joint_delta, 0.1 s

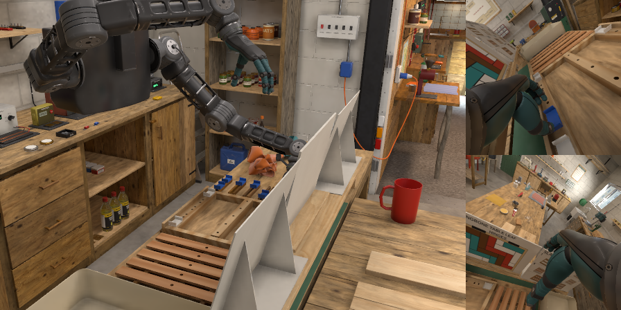R joints 121 17 -100 84 -95 77 -112, 592 9 590, 0 0 -100, 100 0 0, 96, tips 15 -12 123, 21 106 124, 4 106 125, -13 107 122. L joints 29 25 -16 55 73 -78 -90, 560 287 88, 2 -9 -100, -18 98 -9, 49, tips 15 -14 124, 24 -78 126, 6 -78 125, -10 -42 59. Torso joints 603. Base. Camera 1283 -1053 866, -54 76 -35, 81 58 2

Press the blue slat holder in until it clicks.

L501484492503490510513501t500500500m500500500r500501505 B500500500
